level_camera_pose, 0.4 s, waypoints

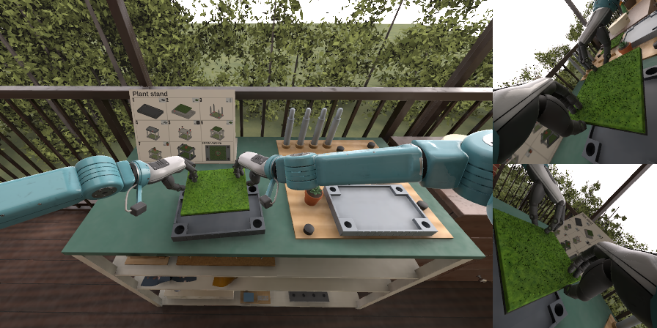R -8 423 382, -23 94 25, -63 -34 70, 22, tips 12 27 124, 24 64 125, 6 64 125. L -175 424 366, 21 94 26, -61 34 -72, 23, tips 12 -26 124, 24 -64 125, 6 -64 125. Base. Head 0 44. Camera 561, 0 69 72, 100 0 0
R498606345477594525437466570022t500500500i500500500m500500500 L456606342521594526439534428023t500500500i500500500m500500500 B500500500 E500500

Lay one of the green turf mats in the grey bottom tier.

R498616345476594525438466570008t504505499i500499500m500499500 L457616341521594525439533428008t504495499
